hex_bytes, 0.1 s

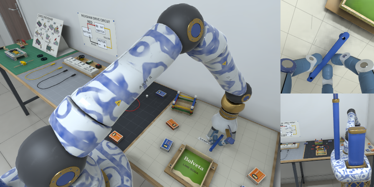R 312 570 426, 0 100 0, -75 0 67, 14, tips 0 -18 147, 14 8 146, -9 6 147. Base. Camera 614, 0 61 79, 100 0 0

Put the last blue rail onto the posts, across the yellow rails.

83D8AA72A81D8027E5F9F8008257F37D07E87E78317ED7E9800800800
